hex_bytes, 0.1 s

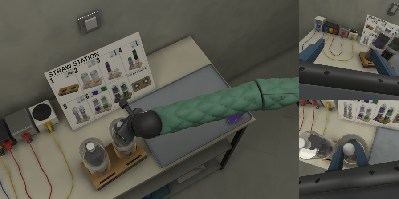R -121 1131 512, -49 80 35, 57 -1 82, 26. L -314 1162 113, -42 12 90, 90 -8 43, 110. Base. Camera 1407, -1 88 48, 100 2 0

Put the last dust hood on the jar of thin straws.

7F17FE81D800800800DE2800800800800800800000800800800
